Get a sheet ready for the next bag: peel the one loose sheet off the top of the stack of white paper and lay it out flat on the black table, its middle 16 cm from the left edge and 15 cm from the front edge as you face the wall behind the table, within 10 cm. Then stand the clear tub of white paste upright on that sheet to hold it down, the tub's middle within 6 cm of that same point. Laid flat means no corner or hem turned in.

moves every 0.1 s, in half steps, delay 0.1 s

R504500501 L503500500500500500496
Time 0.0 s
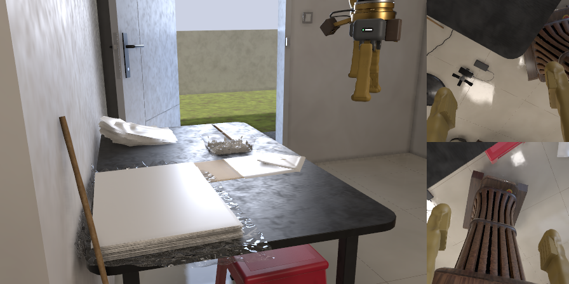C515 R596527496500600500552500586100e644453551 L569529416501600501552499585100e617418439

L491502498497502503500
R503498497 L475510503494504508489
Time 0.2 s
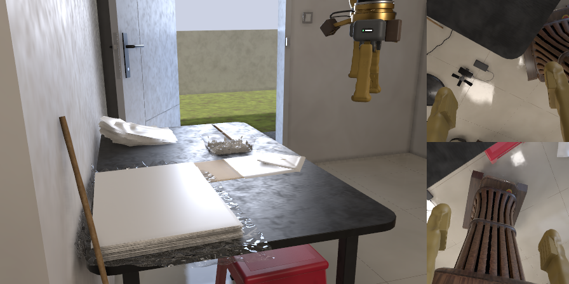C515 R596527496500600500552500586100e644453551 L569529416501600501552499585096e617418439

L448522509487506513500
L423534515481510520491
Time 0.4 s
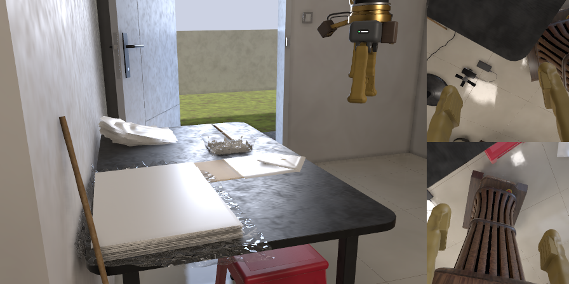C515 R596527496500600500552500586100e644453551 L567530417498600498553502585088e616418439

L404542517475512524500
L394548519473514527490
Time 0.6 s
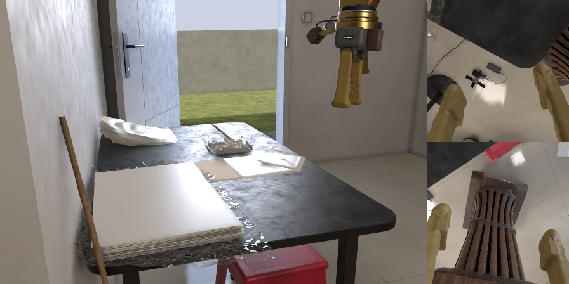C515 R596527496500600500552500586100e644453551 L559534418492599492555511583079e613421442

L390548521473516527500e434594580
L387548521473516530491e438602581
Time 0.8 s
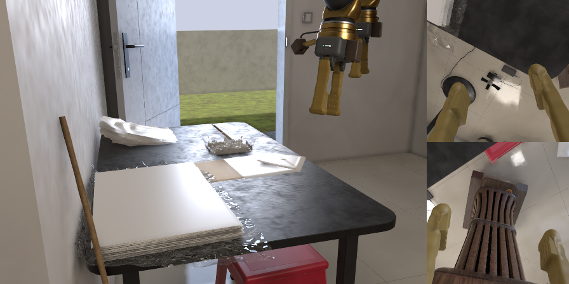C515 R596527496500600500552500586100e644453551 L549538420484597484557522579069e609426447

L387548521473516530500
L387548521472516531490
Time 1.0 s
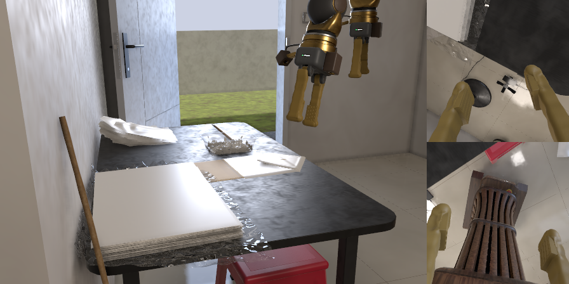C515 R596527496500600500552500586100e644453551 L539542422475594477559533574060e604432453

L387548521473516530500
L387546521473516530500
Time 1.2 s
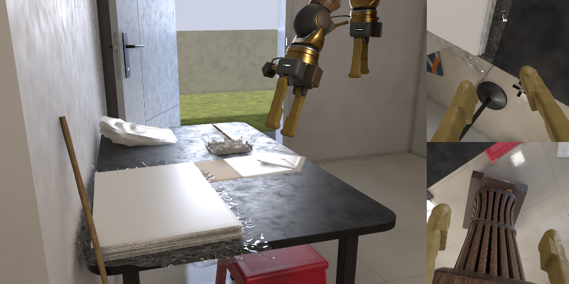C515 R596527496500600500552500586100e644453551 L529547424466589471559544568050e600440458

L414536517478512523500e467620553
L451520509487508515500e475572524
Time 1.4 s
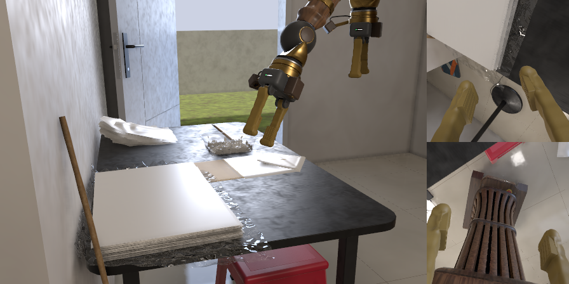C515 R596527496500600500552500586100e644453551 L519551426458584465558554561050e597450464

Le479532501
Le480514489
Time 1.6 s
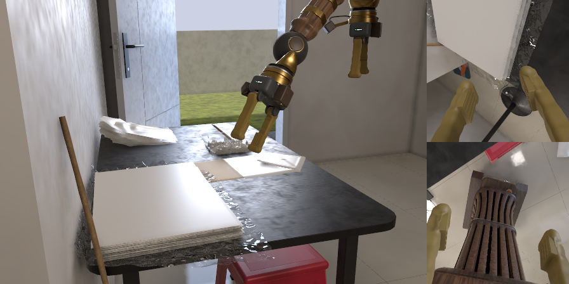C515 R596527496500600500552500586100e644453551 L515553427454581463557559558050e595456466

Le482510488
Le480510486
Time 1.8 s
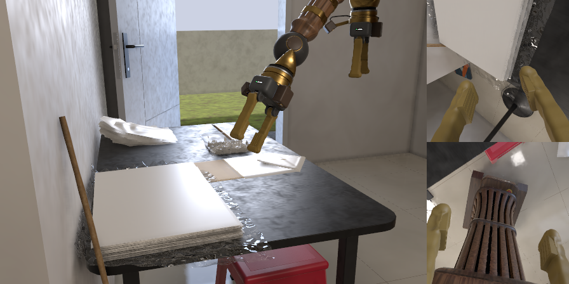C515 R596527496500600500552500586100e644453551 L515553427453580463557559558050e595455465

Le480510486
Le479510485
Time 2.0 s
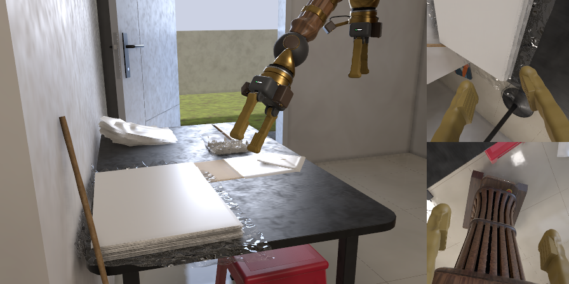C515 R596527496500600500552500586100e644453551 L515553427453580463557559558050e594453463

L503498500e477510484
Le477508481
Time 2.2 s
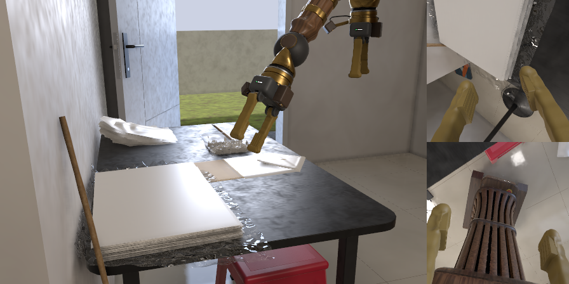C515 R596527496500600500552500586100e644453551 L515553427453580463557559558050e593452462

Le477506478
Le473506473
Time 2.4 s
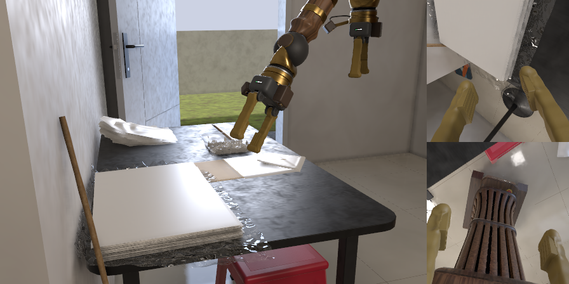C515 R596527496500600500552500586100e644453551 L515553427453580463556559558050e593451461

L503498497e471504469
Le469502465
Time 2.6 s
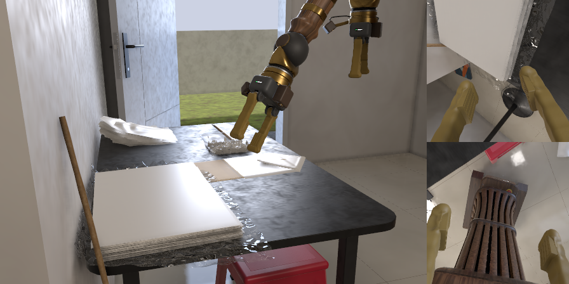C515 R596527496500600500552500586100e644453551 L515553427453580463556559558050e592450459

L504498498500500500491e468502461
L479510504492504506500e464528478
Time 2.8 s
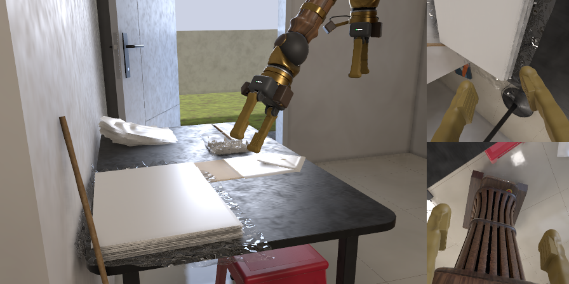C515 R596527496500600500552500586100e644453551 L515553427453580463556559558050e591449457

L441526512485508516483
L407542519477512522500
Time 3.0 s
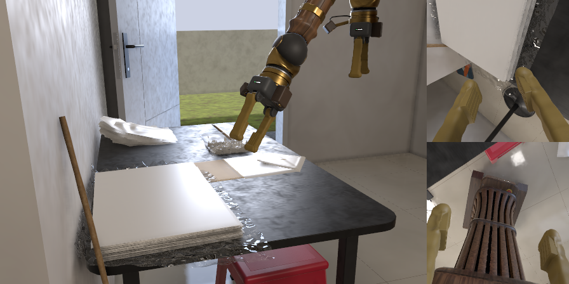C515 R596527496500600500552500586100e644453551 L513553427452579462556561556038e590449456

L396548523473516527494
L399550523473516527500
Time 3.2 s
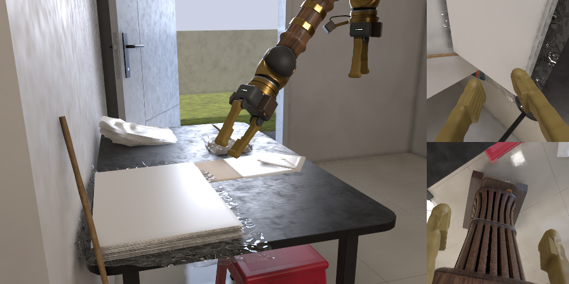C515 R596527496500600500552500586100e644453551 L503557429445572458553569549029e588457459

L410552522474516525500
L424552520478514523500
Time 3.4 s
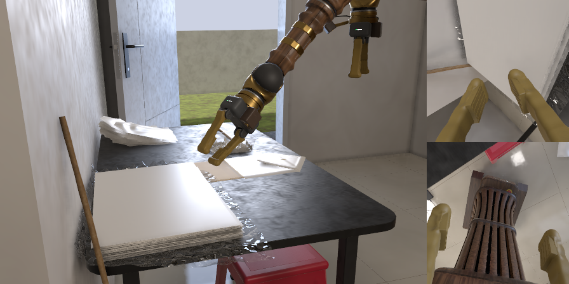C515 R596527496500600500552500586100e644453551 L494562431438564455550577541026e586470463

L436554515482512519500
L451550512486510517500
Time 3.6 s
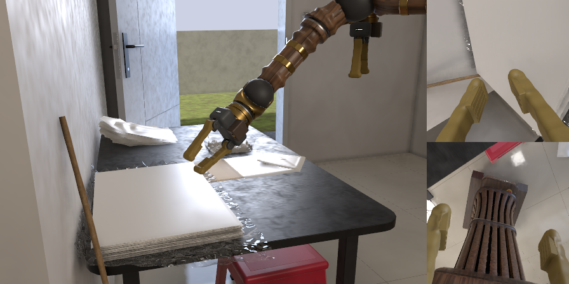C515 R596527496500600500552500586100e644453551 L486566433432557454546582533026e584481464

L465542508490506512500
L481530505494504508500
